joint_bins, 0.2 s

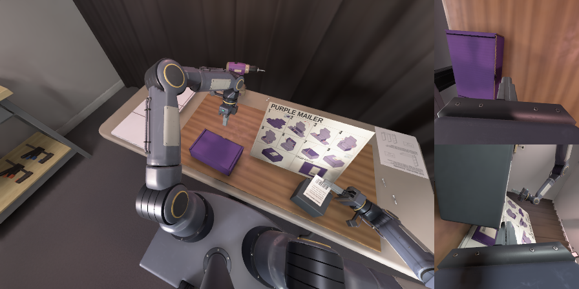R joints 83 72 48 82 15 76 -57, 417 -336 101, 34 94 -1, -25 10 96, 0. L joints 8 53 20 73 -36 78 -73, 528 188 141, -24 3 -97, 96 -12 -25, 0. Torso joints 502. Base. Camera 37 25 761, 48 21 -85, 39 -92 0

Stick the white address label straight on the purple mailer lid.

139 124 143 141 122 124 93 0 128 128 128 128 128 128 128 5 128 128 128 128
